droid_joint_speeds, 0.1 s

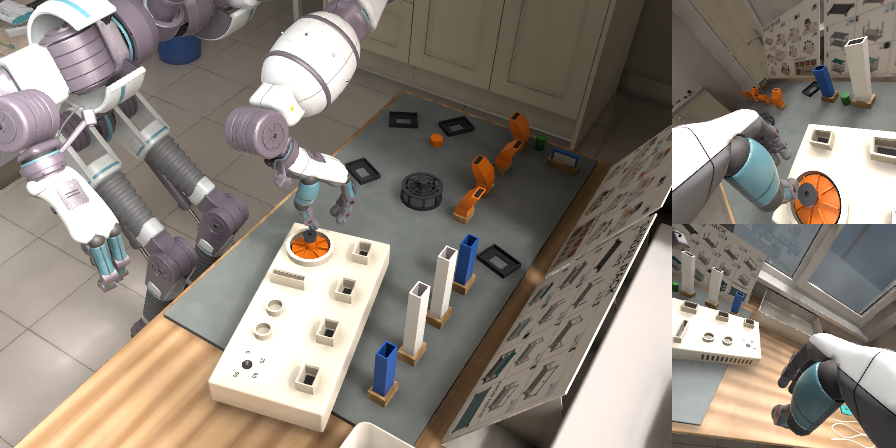R joints 149 106 -87 130 -101 85 -142, 500 -542 235, 0 0 -100, 96 -26 0, 28, tips 21 34 153, 29 82 154, 6 83 154. L joints 146 0 -107 97 93 -105 153, 650 -152 122, 0 0 -100, -47 -88 0, 33, tips 27 -35 152, 34 -88 155, 9 -89 154. Torso joints 292. Base. Camera 1240 -1024 1077, -40 62 -68, 83 55 1

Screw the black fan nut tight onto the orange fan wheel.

[0.00, 0.01, 0.00, 0.00, 0.00, 0.00, -0.01, 0.77, 0.000, 0.000, 0.000, 0.000, 0.000, 0.000, 0.000, 0.000, 0.000, 0.00, 0.00, 0.00, 0.00, 0.00, 0.00, 0.00, 0.44, -0.014, 0.021, -0.003, 0.000, 0.000, 0.000, 0.000, 0.000, 0.000, 0.000, 0.000, 0.000, 0.00]
